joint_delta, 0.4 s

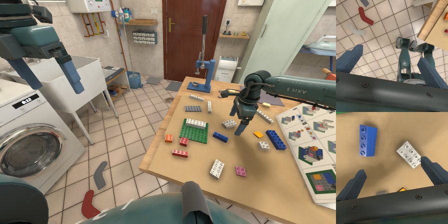R joints 98 37 -109 80 -82 76 -47, 545 -224 81, 1 0 -100, 100 -3 1, 110. L joints -6 121 32 113 128 -97 36, 333 328 336, 0 0 -100, 0 -100 0, 110. Torso joints 373. Base. Camera 112 14 488, 74 12 -66, 16 -99 0

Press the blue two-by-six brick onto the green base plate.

R508619482498497501344500 L500499499502499501501500 T501 B500500500
